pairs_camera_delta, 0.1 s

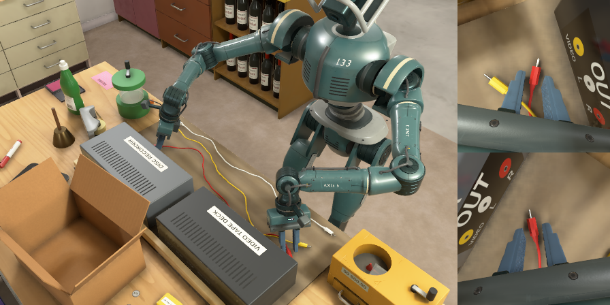R -241 -35 1669, -32 68 65, 3 -68 73, 24. L 168 265 1329, 7 91 40, -99 12 -11, 24. Base. Camera 1133, -2 -74 -68

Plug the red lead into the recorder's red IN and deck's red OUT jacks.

R: position x=-3 y=+7 z=+6 rotation rx=-0.1 ry=+0.0 rz=+0.0 | L: position x=+0 y=+9 z=+4 rotation rx=+0.0 ry=-0.1 rz=+0.1 | base forward=+0 left=+0 turn_left=+0.0
